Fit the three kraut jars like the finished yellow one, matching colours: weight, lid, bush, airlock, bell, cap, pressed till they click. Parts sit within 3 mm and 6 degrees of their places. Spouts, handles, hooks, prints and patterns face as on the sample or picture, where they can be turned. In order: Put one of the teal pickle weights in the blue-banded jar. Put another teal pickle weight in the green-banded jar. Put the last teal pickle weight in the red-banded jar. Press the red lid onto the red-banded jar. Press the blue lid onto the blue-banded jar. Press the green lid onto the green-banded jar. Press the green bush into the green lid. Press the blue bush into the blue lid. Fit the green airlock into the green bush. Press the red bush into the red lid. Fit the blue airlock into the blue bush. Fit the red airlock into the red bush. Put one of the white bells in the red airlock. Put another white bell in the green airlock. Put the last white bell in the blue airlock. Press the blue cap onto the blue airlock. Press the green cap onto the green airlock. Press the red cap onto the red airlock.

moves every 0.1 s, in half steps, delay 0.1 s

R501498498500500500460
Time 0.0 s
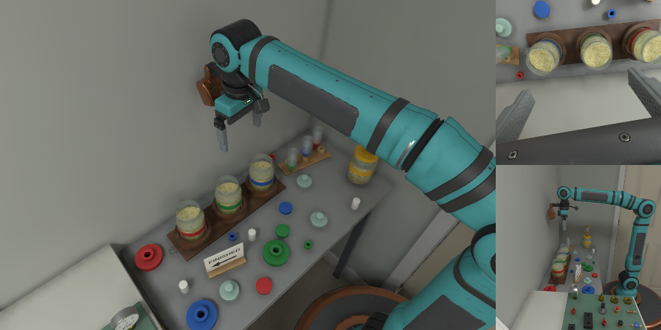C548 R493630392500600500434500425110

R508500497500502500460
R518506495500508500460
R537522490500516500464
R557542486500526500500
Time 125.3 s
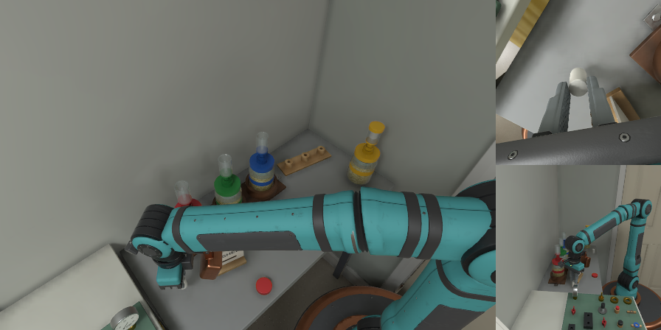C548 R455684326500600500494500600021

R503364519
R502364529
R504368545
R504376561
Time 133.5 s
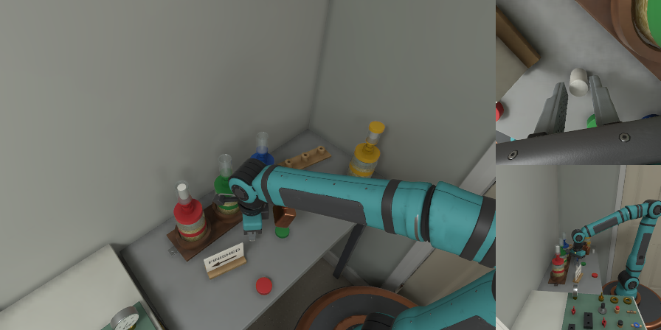C548 R499697364500600500494500600024

R503498499500500500497
hold
R500498500500500500497
hold
hold
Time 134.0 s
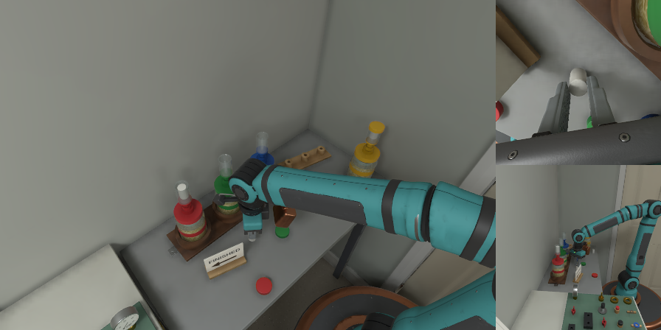C548 R499697364500600500494500600021

hold
R501484498
R501464498
R501430498
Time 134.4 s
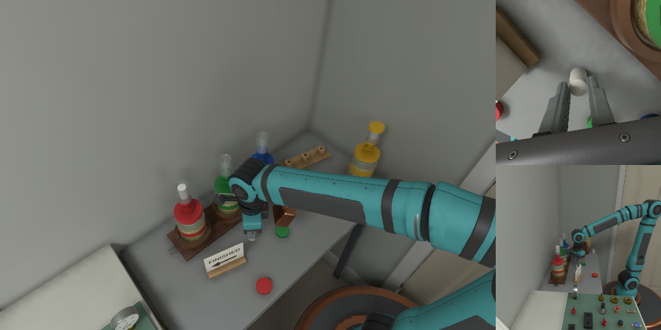C548 R499695364500600500494500600021

R503400499
R502380501
R500370500
R496368505
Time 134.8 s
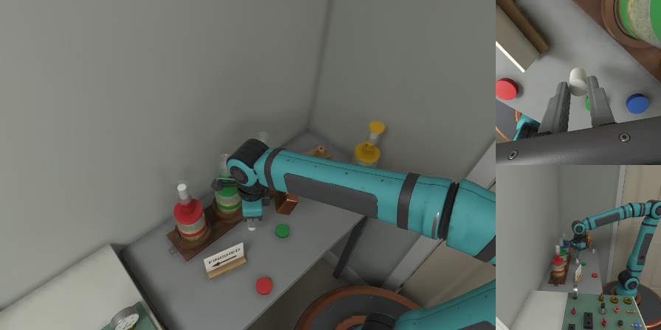C548 R499676364500600500494500600021

R493366510
R487368519
R482370527
R472378540
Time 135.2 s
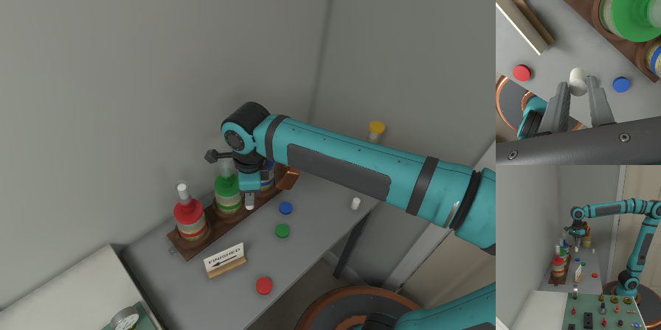C548 R497653367500600500494500600021

R463386554
R452402569
R444418578
R444440578
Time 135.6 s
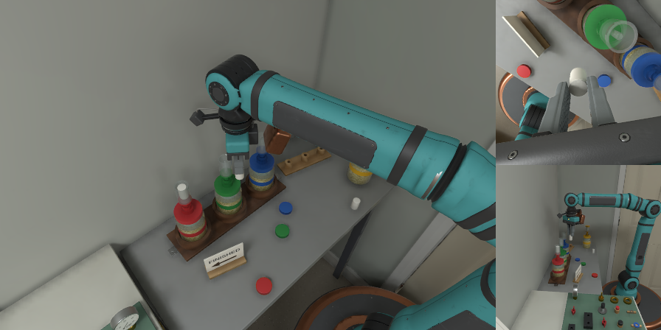C548 R489635378500600500494500600021

R450462570
R465490550
R480508531
R492512514
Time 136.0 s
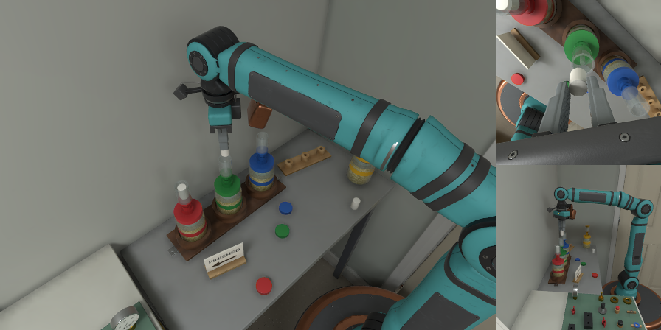C548 R482632388500600500494500600021

R498506504
hold
hold
hold
R503508499
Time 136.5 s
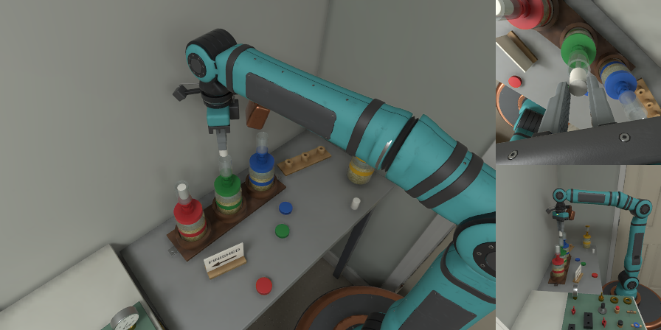C548 R481633389500600500494500600021

R503518497
R503530497
R503534499
R503538499
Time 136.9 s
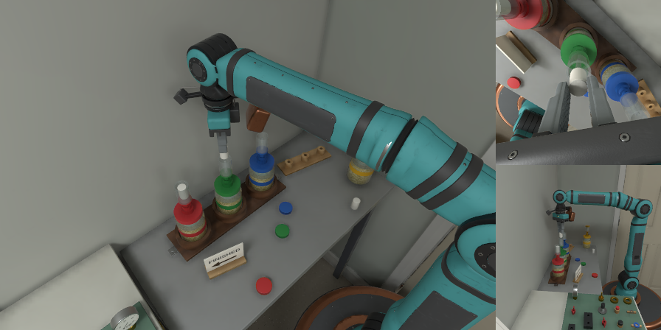C548 R481636388500600500494500600021

R503538499
R503532499
R503526499
R501516498
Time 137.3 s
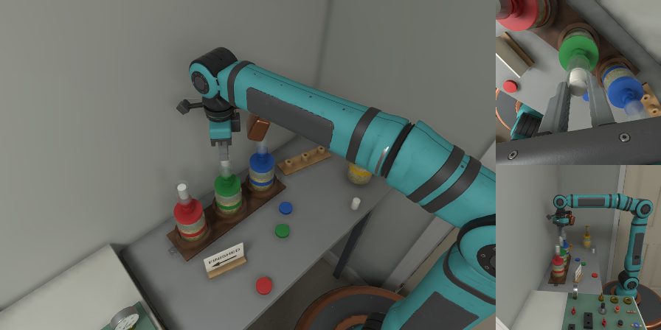C548 R482643389500600500494500600021

hold
R501500498
hold
hold
R503498499500500500511
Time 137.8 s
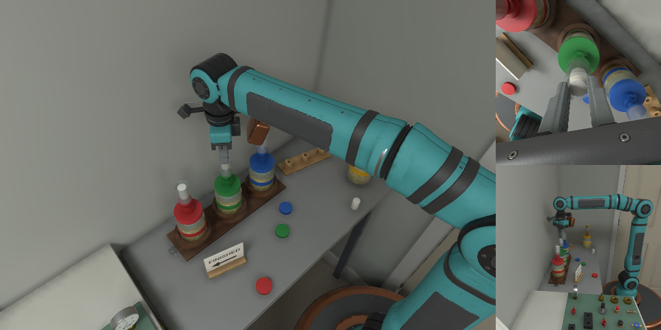C548 R482645389500600500494500600021

hold
hold
hold
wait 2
R507486499
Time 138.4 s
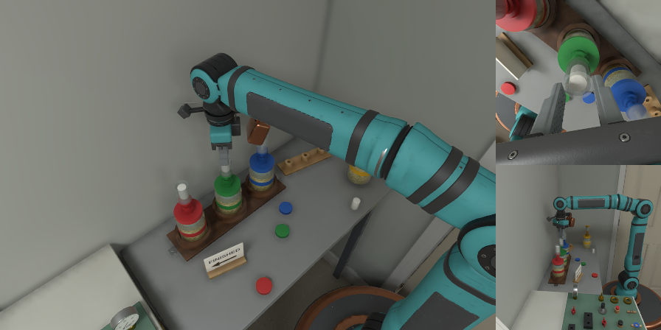C548 R482645389500600500494500600032

R516478498
R542482499
R572498501
R601520503
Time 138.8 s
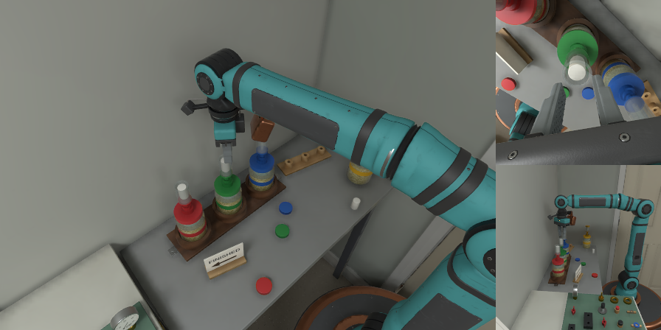C548 R487643389500600500494500600032

R620536505
R627548504
R630554502500500500510
R628556502
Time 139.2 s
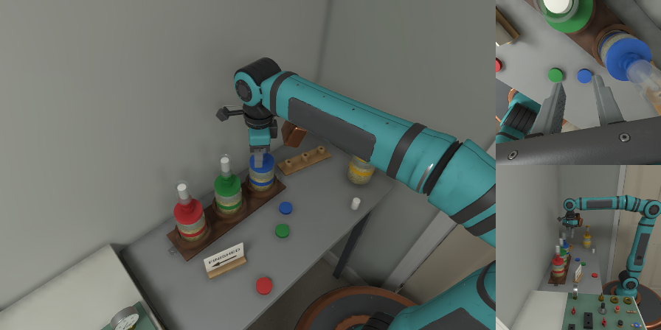C548 R509650390500600499494500600040

R630558502
R627558504
R630558502
R628558502
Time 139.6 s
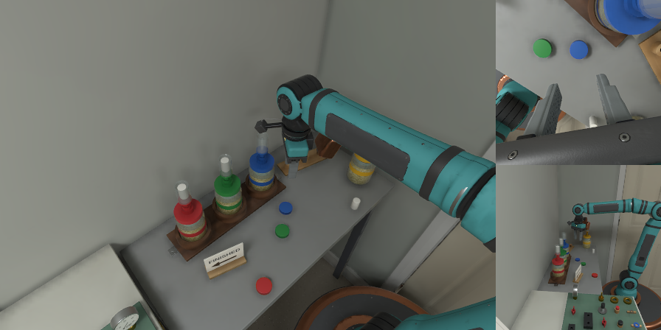C548 R531661390499600499494501600042

R630558502
R627558504
R629558504
R627560504
